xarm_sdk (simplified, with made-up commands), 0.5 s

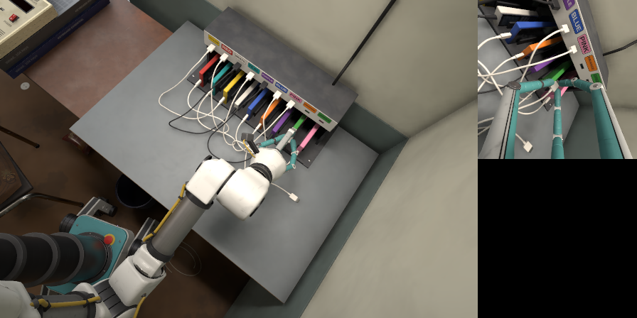R 531 -550 112, 79 -24 -56, 5 -89 45, 13, tips 0 -14 199, 8 5 198, -12 7 200. Base. Camera 180 -464 841, 32 3 -95, 33 -94 8
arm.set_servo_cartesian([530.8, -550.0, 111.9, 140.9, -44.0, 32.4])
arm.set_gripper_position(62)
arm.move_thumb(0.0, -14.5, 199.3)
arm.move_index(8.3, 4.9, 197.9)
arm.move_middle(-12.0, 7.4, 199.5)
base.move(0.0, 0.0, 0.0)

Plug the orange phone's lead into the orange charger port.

arm.set_servo_cartesian([555.1, -552.6, 105.7, 141.0, -44.0, 33.3])
arm.set_gripper_position(0)
arm.move_thumb(0.0, -9.8, 198.0)
arm.move_index(8.5, 5.2, 198.0)
arm.move_middle(-7.4, 2.1, 197.6)
base.move(0.1, 0.1, 0.0)
